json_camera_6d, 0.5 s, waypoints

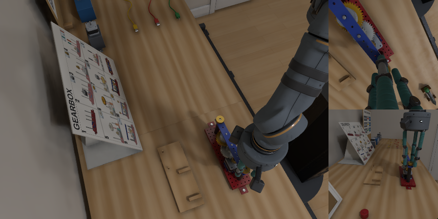R 230 167 760, 5 49 87, 88 -43 19, 35. Base. Camera 868, -5 -49 -87
{"arm": {"position": [0.230, 0.167, 0.760], "rotation": [-0.468, -0.757, 0.457, 0.882, -0.430, 0.191], "gripper": 0.035}, "base": [0.000, 0.000, 0.000]}

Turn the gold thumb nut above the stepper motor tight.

{"arm": {"position": [0.230, 0.166, 0.759], "rotation": [-0.999, 0.001, 0.052, 0.025, -0.871, 0.491], "gripper": 0.035}, "base": [0.000, 0.000, 0.000]}
